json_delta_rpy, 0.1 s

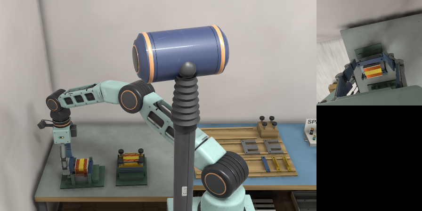R 423 531 83, 0 0 -100, 100 2 0, 95. Base. Camera -963 244 1170, 85 -4 -52, -6 -100 -1

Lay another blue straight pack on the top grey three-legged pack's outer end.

{"arm": {"position": {"x": 0.2, "y": -0.3, "z": -4.5}, "grip": 0.62}}
